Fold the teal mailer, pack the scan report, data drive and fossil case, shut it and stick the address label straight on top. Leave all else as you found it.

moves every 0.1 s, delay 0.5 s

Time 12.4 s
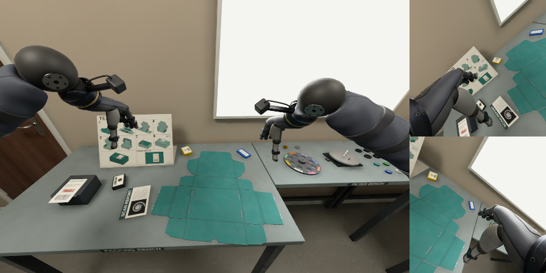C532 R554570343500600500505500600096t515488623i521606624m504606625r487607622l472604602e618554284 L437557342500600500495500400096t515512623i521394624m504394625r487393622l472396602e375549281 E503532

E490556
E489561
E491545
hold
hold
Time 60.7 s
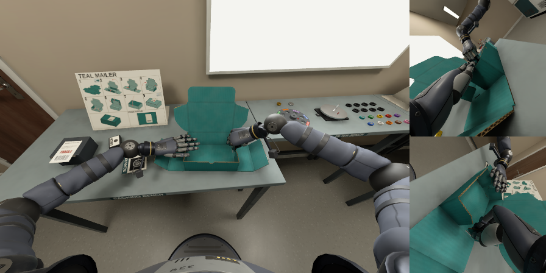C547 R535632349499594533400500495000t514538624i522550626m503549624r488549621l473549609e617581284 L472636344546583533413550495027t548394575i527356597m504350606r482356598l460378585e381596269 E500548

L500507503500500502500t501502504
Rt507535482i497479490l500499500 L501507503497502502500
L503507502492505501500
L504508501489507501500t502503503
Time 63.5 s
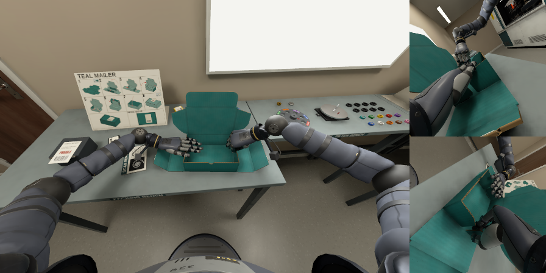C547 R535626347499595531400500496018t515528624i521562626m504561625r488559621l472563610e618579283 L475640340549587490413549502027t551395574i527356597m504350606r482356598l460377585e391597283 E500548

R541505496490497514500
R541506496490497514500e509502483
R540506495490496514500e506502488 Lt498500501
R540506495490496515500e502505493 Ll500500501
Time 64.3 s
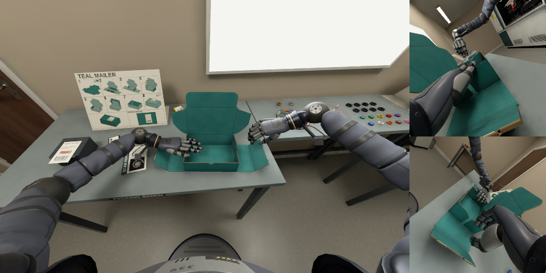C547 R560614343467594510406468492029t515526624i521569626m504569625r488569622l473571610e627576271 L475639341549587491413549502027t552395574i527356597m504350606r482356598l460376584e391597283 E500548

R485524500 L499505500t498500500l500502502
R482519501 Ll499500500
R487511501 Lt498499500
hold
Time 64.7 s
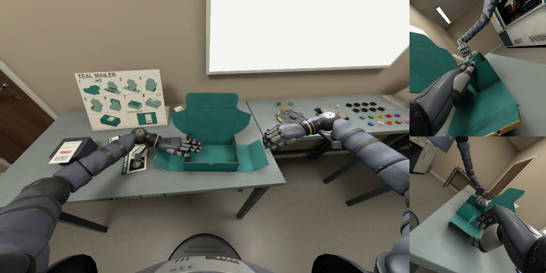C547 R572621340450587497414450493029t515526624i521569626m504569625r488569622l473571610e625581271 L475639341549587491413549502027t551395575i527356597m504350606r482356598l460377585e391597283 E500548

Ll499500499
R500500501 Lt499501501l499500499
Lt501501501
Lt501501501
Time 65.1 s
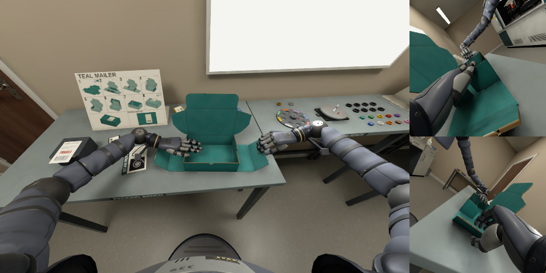C547 R566629340450587496414450493029t515526624i521569626m504569625r488569622l473571610e622585273 L475639341549587492413549503027t550395574i527356597m504350606r482356598l461378586e391597283 E500548

Lt499500501l499500498
Ll499499497
R499500500 Ll499499496
R498500500t500503501i500495500m500496501r500495500l500496500 Lt499501501l499498495
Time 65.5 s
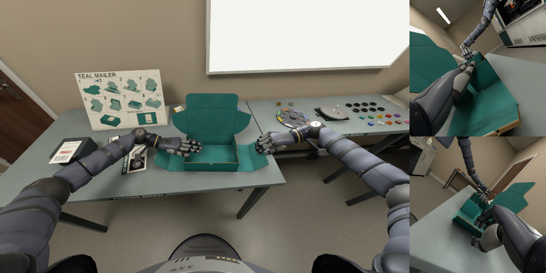C547 R566629341450587496414450493029t515526624i521569626m504569625r488569622l473571610e622585273 L475639341549587492413549503027t551395574i527356597m504350606r482356598l460378586e391597283 E500548

Rt500504501i500494500l500495500 Ll499498495
Rt500505500i500494500m500495500r500494500l500495500 Lt502501501m500501500l500497495
Rt500506500i500494500m500494500r500494500l500495500 Lt501501501m500497496l501500498
Rt500506500i500494500m500494500r500494500l500494500 Lm500496495
Ri500494500m500494500r500494500l500494500 Ll501501502
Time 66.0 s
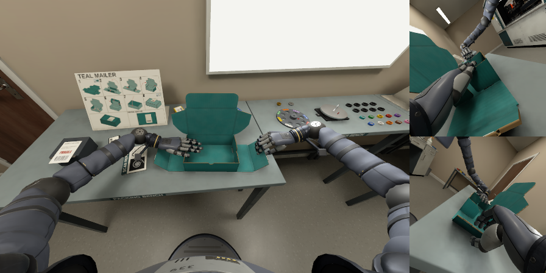C547 R565629340450587496414450493029t515526624i521569626m504569625r488569622l473571610e622585272 L475640341549587491413549502026t551394574i527356597m504350606r482356598l459377584e391597283 E500548

Rt500505500i500493500m500494500r500494500l500494500 Lt500501502l501501503
Rt500506500i500493500m500494500r500494500l500494500
Ri500494499m500494499r500495500l500494500 Ll501502503
Rm500497499r500496500l500494500 Ll500501503
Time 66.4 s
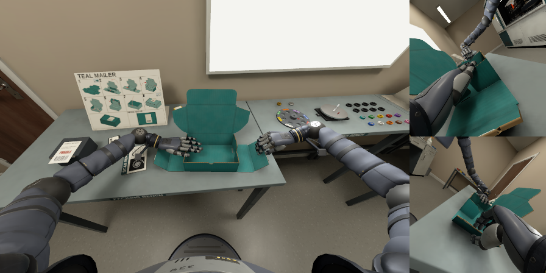C547 R565629340450587496414450493015t515532625i521561626m504562626r487561622l473565610e622585272 L475640341549587490413549501026t551395574i527356597m504351608r482356598l459375579e392597283 E500548

Rt501514494i500491496m500497498r500494499l500493499 Ll500501503
Rt503527488i499485494m500495497 Ll500502503
R499499500t505535481i498480490m500492495r501495497 Ll500502502
R496496500500500497500t504533482r501494497 Ll500502503
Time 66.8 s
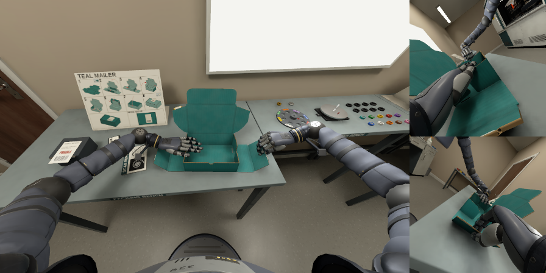C547 R565629340450587496414450493002t515537625i521554627m504554626r487553622l473557610e622585272 L475640341549587490413549502027t551395574i527356597m504350606r482356598l460375581e392597283 E500548

R493492501500500492500t504534482i498479490 Ll500502503
R489487501501500487500r501495498e506483502 Lt500500501
R486484500501500484500t504533483m501493497r502494498 Ll500502504
R485485500501501483500r502494497 Ll500503504
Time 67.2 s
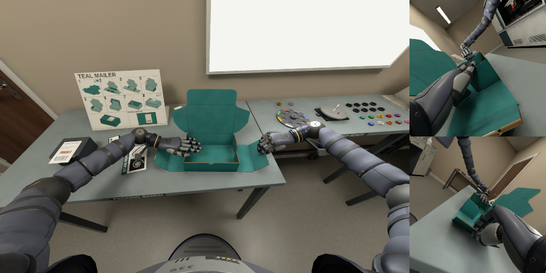C547 R565629340450587496414450493000t515539624i521552626m504552625r487550622l472549609e622585272 L475640341549587491413549502027t551395575i527356597m504350606r482356598l460376583e391597283 E500548

R485487501501501483500 Lt500501500
R485488501502500482500 Ll500502503
R484489501502500482500 Lt501501500
R483491501501500482500 Lt498499501
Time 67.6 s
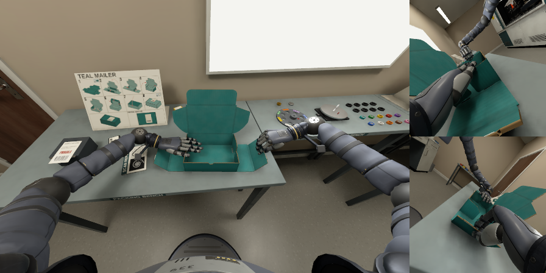C547 R562625340463593497407463492000t515540624i520552626m504552624r487550622l472549609e624579274 L475639341549587491413549502027t551395575i527356597m504350606r482356598l460377584e391597283 E500548

R483492501501500482500 Lt499500501l500504505
R483492501502500483500 Lt496499501l500505505
R482492501502500484500 Lt499500500l499502501
R480492501501501488500 Lt499500501l499500499
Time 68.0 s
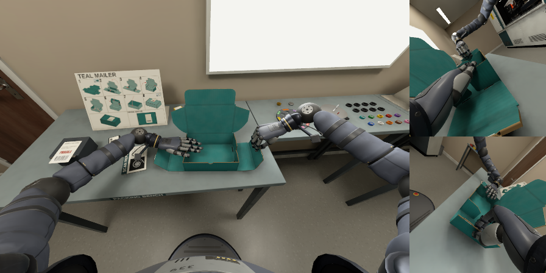C547 R557620340489599499401489492000t515540624i520552626m504552625r487550622l472549609e623574279 L475639341549587492413549503027t552395574i527356597m504350606r482356598l460377586e391597283 E500548

R478491501501501493500l502498499e485493518 Ll499500499
R476492501501500497500e487493515 Ll500499500
R474492501 Lt500501501
R473494501 Ll500500501
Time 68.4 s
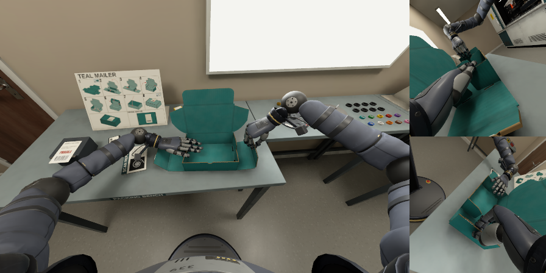C547 R551616340516599501402516492000t515540624i520552626m504552625r487550622l472550609e617570288 L475639341549587492413549503027t552395574i527356597m504350606r482356598l461380589e391597283 E500548

R473496502 Lt501501501l500503503
R474500502i499481491l503495498 Lt501501501m500501500l500504504
R476502501t503526489i500485494m500495498r501495497l502496498 Lt500501501m500497496l499503502
R486503501t501509497i500495498m500498499r500498499l501498499 Lt498500501m500496495l499500499
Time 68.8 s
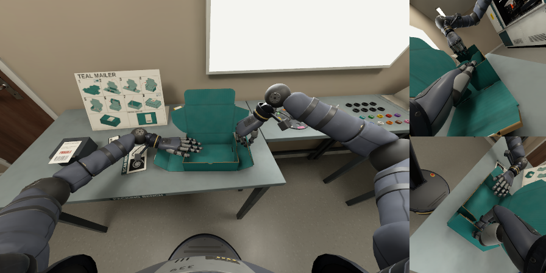C547 R542612340527596502404527492000t515540624i520552626m504552625r487550622l472551609e610568295 L475639341549587492413549502027t552395574i527356597m504350606r482356598l460377585e391597283 E500548

R497504501t499500500i498501500m500501500r500501500l499500500 Lt497500501
R508504500t499499500i496502500m500503500r500502500l499502500 Lt497500502l500501501
R517501500t499498500i498503500m500504500r500503500l500503500 Ll500501501
R525499501t499498499i499504500m500505500r500505500l499503500 Lt498500502
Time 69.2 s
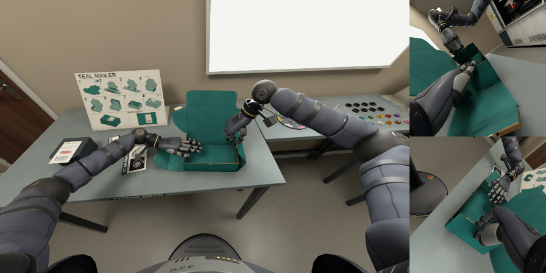C547 R531610341527596502404527492000t515539624i521552626m504551625r487551622l472553610e603568301 L475639341549587492413549502026t553395574i527356597m504352608r482356598l461379587e391597283 E500548

R528499501t499489499i500513499m500512500r500515499l500512499
R526499500500500504500t500479499i500520500m500517500r501518499l500520499 Lt499500501l500500501
R522497500499500507500t500478499i501520499m500519500r501521500l501522499 Lt501501501
R522490501499500510500t500486500i501514500m500515500r500514500l501513500 Lt502502500
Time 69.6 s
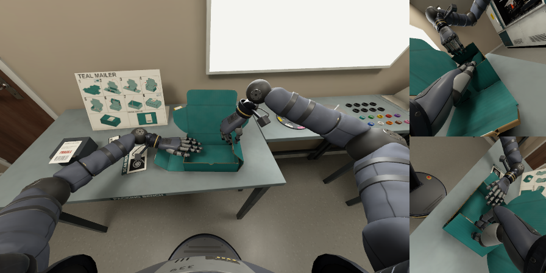C547 R531610341527596502404527493003t516536625i520554626m504553625r487552622l471556610e606568299 L475640341549587491413549502027t550395574i527356597m504350606r482356598l460378585e391597283 E500548

R523484501499500513500t500495500r500509500l501508500 Lt502502500l500501501
R524486501499501515500t500500501
R525492500498501516500e519499476 Lt503501501l500501502
R526499499498502516500e518502474 Lt504502501
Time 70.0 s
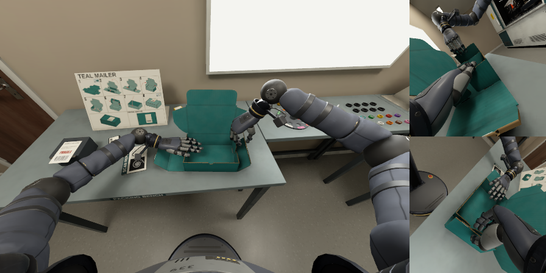C547 R542609340522597502403522493034t515521624i520570626m504568625r487569622l471572610e613568292 L475640341549587491413549502027t550394575i527356597m504350606r482356598l460377584e391597283 E500548

R526503500499502516500t500501500 Lt498499501
R526505500499502515500 Lt500501501l500501501
R524505500499502514500 Ll500502502
R518504501499502511500 Lt499500501
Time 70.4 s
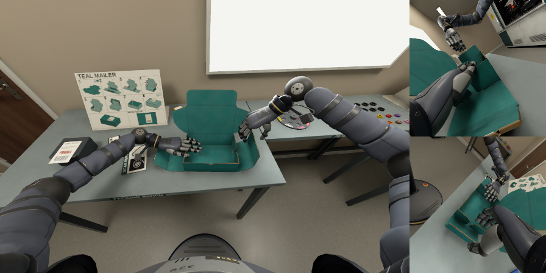C547 R551604340502600501400502493053t515512624i521580625m504580625r488581622l472583610e622568282 L475639341549587491413549502028t552396574i527356597m504350606r482356598l460377584e391597283 E500548

R512503501500501507500 Lt501501501
R506502501500500503500
Lt499500501
Lt500501502
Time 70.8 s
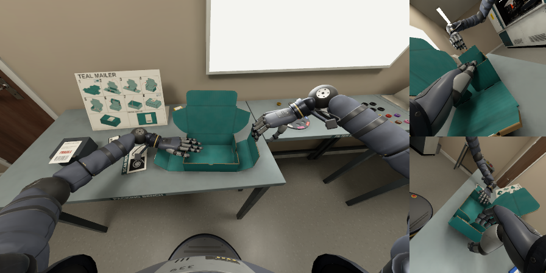C547 R562604340478598500402478496052t515513625i521580625m504580625r488581622l472583610e627571273 L475639341549587492413549503028t553396574i527356597m504350606r482356598l460376584e391597283 E500548

Ll498500499
R500501501 Lt499500501l498500498
Lt499500501
Ll499499498
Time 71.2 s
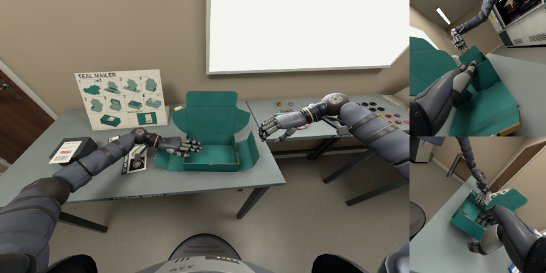C547 R566605340469595500405469497052t515513624i521580625m504580625r488581622l472583610e628571270 L475639341549587492413549503028t554396574i527356597m504350606r482356598l461378587e391597283 E500548

R499501501 Lt498500501l499499497
Lt497500501l499499497
R500501501 Ll498498496
Ll498498495
Lt500500501l498497494
R499504501499500502500 Ll499497494
R499510500499500506500 Lt499500501m500501500l499498495
